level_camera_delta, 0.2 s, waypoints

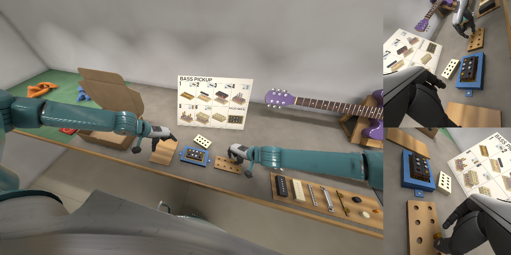R 206 592 285, 0 100 0, -49 0 87, 12, tips 15 28 125, 15 66 126, 6 43 74. L -127 521 328, 0 100 1, -87 0 -49, 68, tips 15 10 124, 15 -103 125, 6 -43 74. Base. Head 16 50. Camera 1455, 0 77 64, 100 0 0

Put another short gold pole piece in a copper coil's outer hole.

R500508500500499500491t500506500i501494500m500500500 L500500500500500500501t500499500i500500500m500500500 E499500
